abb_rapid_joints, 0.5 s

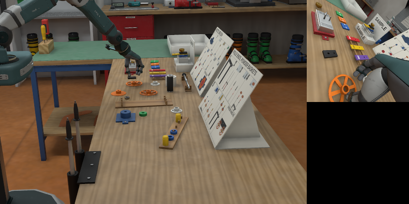R joints -37 55 84 4 0, 590 415 61, 0 0 -100, 80 60 0, 40, tips 15 20 124, 24 74 126, 6 75 125. Torso joints 618. Base. Camera 644 -1673 631, 2 94 -33, 100 -3 -2
MoveAbsJ [-36.7,55.3,83.9,4.0,0.1], vmax, fine, tool0;
g_MoveTo 39.7;
Set_thumb [14.6,19.8,124.3];
Set_index [24.0,74.5,125.5];
Set_middle [6.4,74.5,125.1];
Set_torso [617.8];
Set_base [0.0,0.0,0.0];

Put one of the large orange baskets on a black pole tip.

MoveAbsJ [-36.7,60.7,81.4,1.1,-0.1], vmax, fine, tool0;
Set_thumb [14.7,19.5,124.3];
Set_index [24.0,73.8,125.4];
Set_middle [6.4,74.6,125.1];
Set_base [0.1,0.0,0.0];
